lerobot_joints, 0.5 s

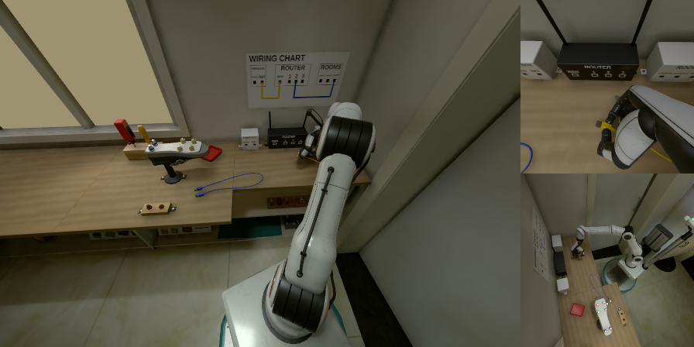R joints 47 35 76 2 76 -26, 569 -367 831, -10 62 -78, 68 -53 -51, 0, tips 25 51 154, 26 81 155, 9 63 89, -14 61 79, -31 59 72. Torso joints 355. Base. Camera 15 120 1424, 64 -30 -71, -42 -91 0
{"j1.pos": 47.3, "j2.pos": 35.3, "j3.pos": 76.2, "j4.pos": 1.7, "j5.pos": 76.1, "j6.pos": -25.9, "grip.pos": 0, "thumb_x.pos": 24.7, "thumb_y.pos": 51.0, "thumb_z.pos": 153.9, "index_x.pos": 25.9, "index_y.pos": 80.9, "index_z.pos": 155.0, "middle_x.pos": 9.2, "middle_y.pos": 63.5, "middle_z.pos": 89.2, "ring_x.pos": -14.0, "ring_y.pos": 60.8, "ring_z.pos": 79.3, "little_x.pos": -31.2, "little_y.pos": 59.2, "little_z.pos": 72.1, "t1.pos": 354.5, "forward.pos": 0.0, "left.pos": 0.0, "turn_left.pos": 0.0}

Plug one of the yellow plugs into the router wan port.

{"j1.pos": 33.6, "j2.pos": 26.1, "j3.pos": 85.2, "j4.pos": -24.9, "j5.pos": 66.2, "j6.pos": 25.5, "grip.pos": 0, "thumb_x.pos": 27.4, "thumb_y.pos": 68.7, "thumb_z.pos": 144.7, "index_x.pos": 28.9, "index_y.pos": 66.6, "index_z.pos": 146.9, "middle_x.pos": 9.2, "middle_y.pos": 63.5, "middle_z.pos": 89.1, "ring_x.pos": -14.2, "ring_y.pos": 61.2, "ring_z.pos": 79.0, "little_x.pos": -30.6, "little_y.pos": 59.1, "little_z.pos": 72.1, "t1.pos": 354.5, "forward.pos": -0.2, "left.pos": -0.1, "turn_left.pos": 0.0}
